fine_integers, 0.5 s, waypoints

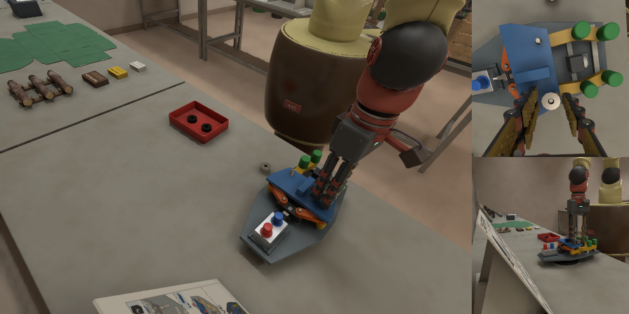R 500 240 115, 0 0 -100, -97 25 0, 38. Base. Camera 888 255 504, -60 -39 -70, -61 79 8
50046,24049,11483,-19249,24819,70,3806,0,0,0

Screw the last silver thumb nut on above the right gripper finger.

49874,23572,13420,-19647,24539,60,4108,8,-7,2
